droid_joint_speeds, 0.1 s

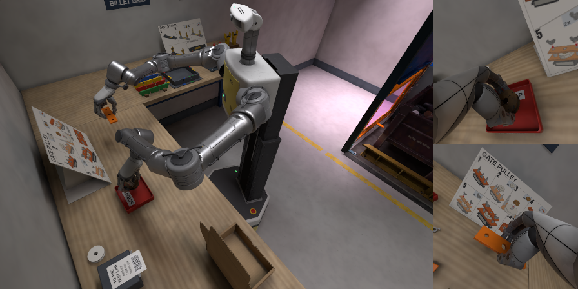R joints 59 46 -48 104 51 -76 42, 722 -143 192, 0 0 -100, 93 36 0, 32, tips 14 25 134, 26 73 135, 7 73 136, -12 46 60. L joints 74 53 -79 98 -130 88 -72, 641 226 71, -1 0 -100, -73 -68 1, 51, tips 13 -17 134, 26 -84 135, 7 -84 135, -11 -46 60. Torso joints 758. Base. Camera 460 879 938, -22 -66 -72, -96 27 4

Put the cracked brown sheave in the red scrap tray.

[0.01, 0.00, 0.00, 0.00, 0.01, 0.00, 0.00, 0.83, 0.000, 0.000, 0.000, 0.000, 0.000, 0.000, 0.000, 0.000, 0.000, 0.000, 0.000, 0.000, -0.01, 0.03, -0.01, -0.01, 0.00, -0.04, -0.02, 0.65, 0.000, 0.000, 0.000, 0.000, 0.000, 0.000, 0.000, 0.000, 0.000, 0.000, 0.000, 0.000, -0.004, 0.000, 0.000, 0.00]
